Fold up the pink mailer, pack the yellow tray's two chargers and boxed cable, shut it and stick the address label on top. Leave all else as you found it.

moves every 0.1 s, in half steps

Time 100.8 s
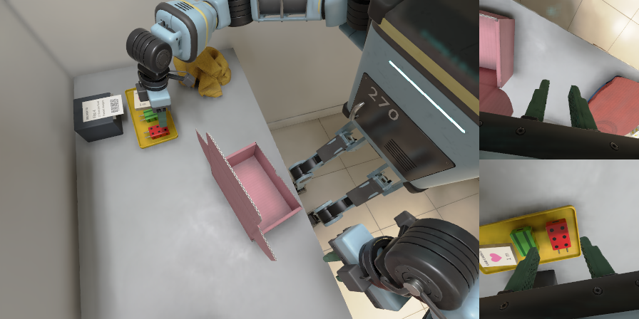C565 R447640349483598492539499408059e504595414 L552619247493600495552500415029e606579192

R482510493503502497500
hold
R500500500501500501500
hold
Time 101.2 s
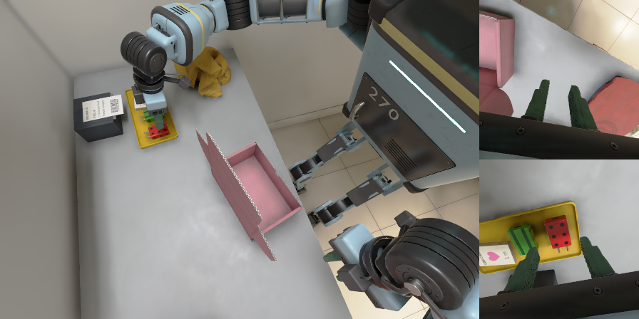C565 R444641349484599493538500408059e503595410 L553619247493600495552500415029e606579192

R499506499
R494528497
R490552496
R490558496
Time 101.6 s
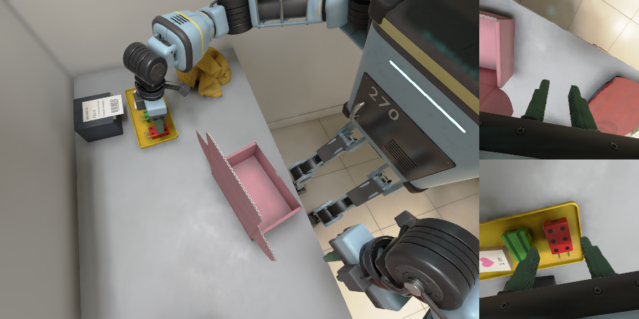C565 R443648348484599494538500408059e503597409 L553619247493600495552500415029e606579192

R492550497500498500500
R493542499
R494536497
R497522497
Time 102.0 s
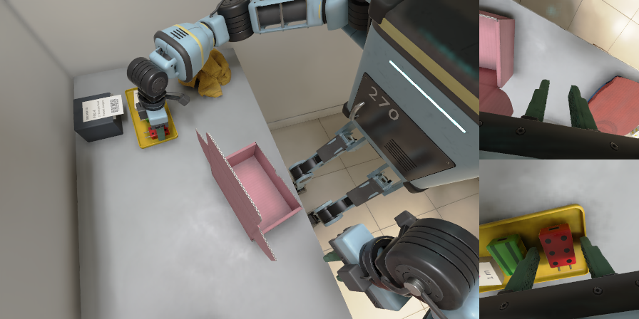C565 R441656348484599493539500408059e503601407 L553619247493600495552500415029e606579192

hold
hold
R500504500500500500493
hold
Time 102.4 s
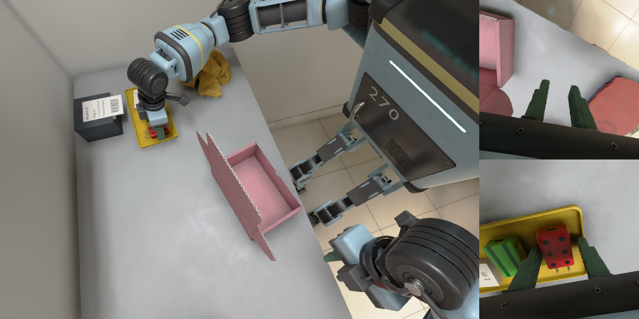C565 R441657347484598493539499408052e504601406 L553619247493600495552500415029e606579192

R500504503501502501493
hold
R500504503501500499493
hold
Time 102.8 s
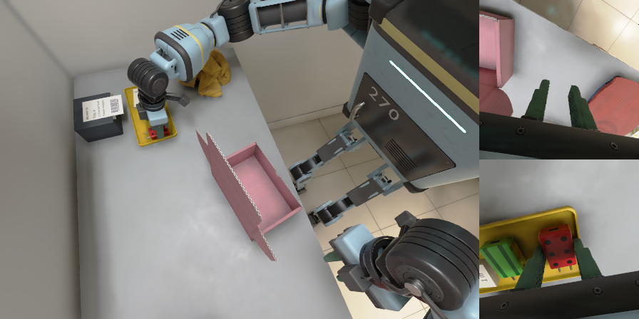C565 R441656347484598493539499408040e504601406 L553619247493600495552500415029e606579192

R500504503503500500493
hold
R500504503500500500493
R500504503500500500504
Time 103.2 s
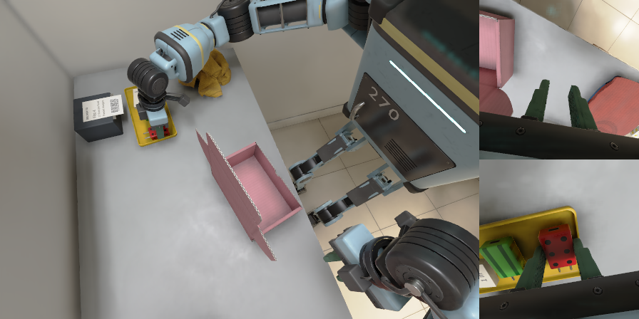C565 R441656347484598492539499408039e504601406 L553619247493600495552500415029e606579192

hold
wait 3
R499494504
R500478503
R504448501500500503500e496476516
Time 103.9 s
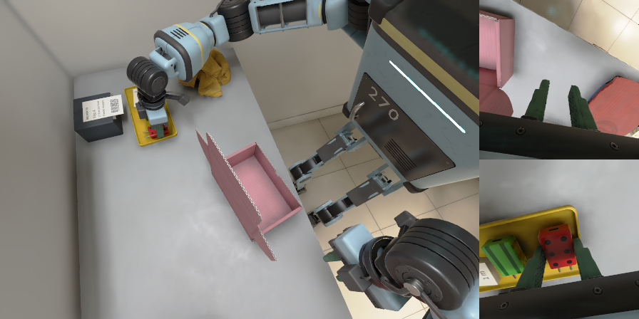C565 R441655348484598493539500408039e503601407 L552619247493600495552500415029e606579192

R513422499496498507500e498468530
R530410502494496511500
R549412502491494514500
R575436505491494514500
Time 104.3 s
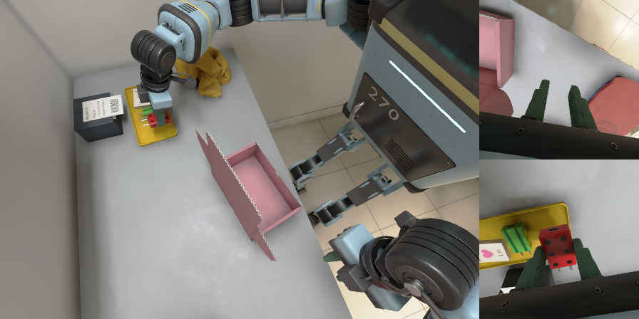C565 R447637348476596489541499409039e505594416 L552619247493600495552500415029e606579192

R596462506493494510500
R607480506494494508500
R609486502496494507500
R608492489497494506500
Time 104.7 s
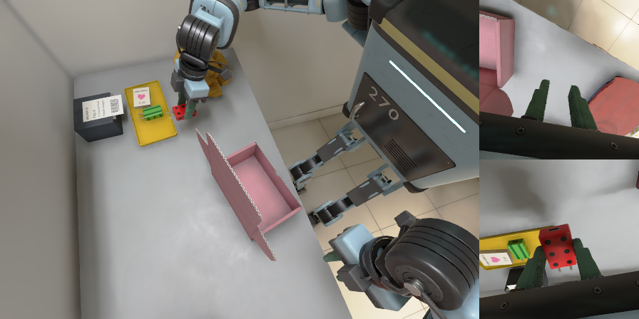C565 R469631349469594483546499411039e512592429 L553619247493600495552500415029e606579192

R605494475499494504500e506500509
R602498458499494501500e490510482
R595500442500494500500e478526452
R582504427e468540422
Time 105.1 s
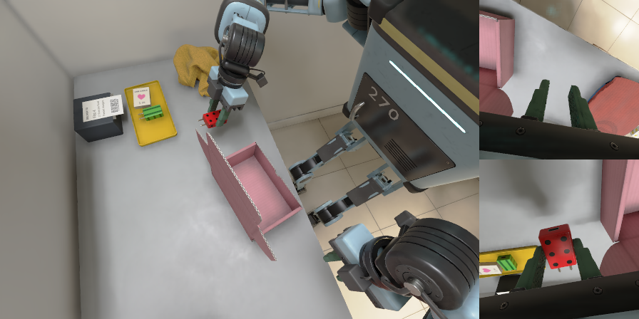C565 R491630340468593481549499413039e510595426 L553619247493600495552500415029e606579192

R572504417501496499500e462542399
R564504408503498497500e465542382
R558502405503498497500e467522378
R556502403e467490381
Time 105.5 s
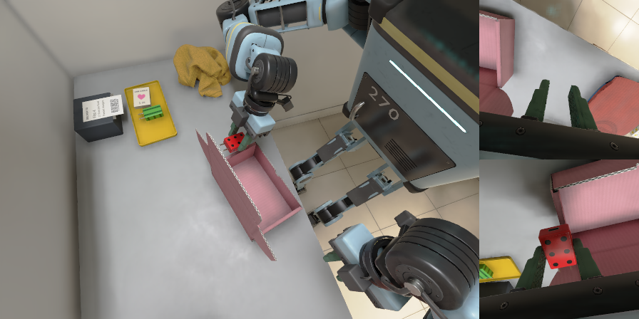C565 R505631321469594482551500414039e503602402 L552619247493600495552500415029e606579192

R557504404500498497500e468466385
R556502405501498496500e478462384
R556504405e489464384
R557504404501500496500e502472383
